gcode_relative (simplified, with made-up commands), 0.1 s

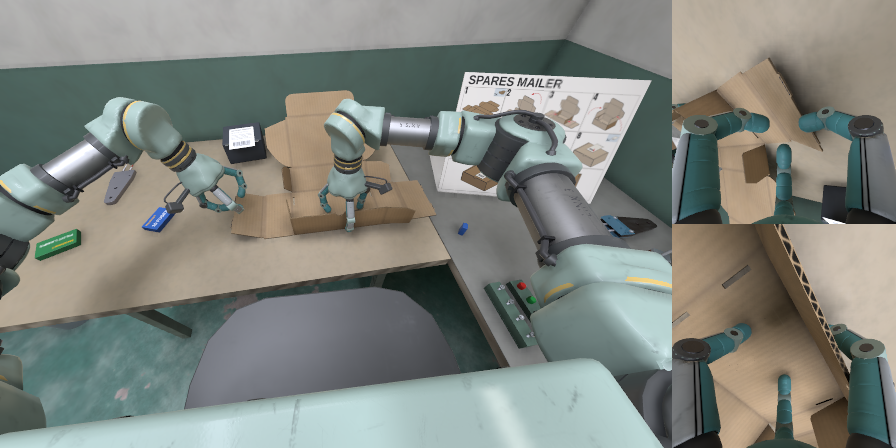R 492 -75 17, -3 0 -100, -53 85 2, 81, tips 0 -50 146, 40 23 147, -42 25 146. L 517 196 54, 2 -40 -92, -4 92 -40, 36, tips 0 26 133, 22 -13 132, -22 -13 132. Base. Head -6 52. Camera 97 -7 482, 61 -7 -79, -11 -99 0

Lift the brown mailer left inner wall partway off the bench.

T1 G91 G1 X0.0 Y0.0 Z0.0 A0.0 B0.0 C0.0 S65.7
T2 G91 G1 X0.0 Y0.0 Z0.0 A0.0 B0.0 C0.0 S36.6
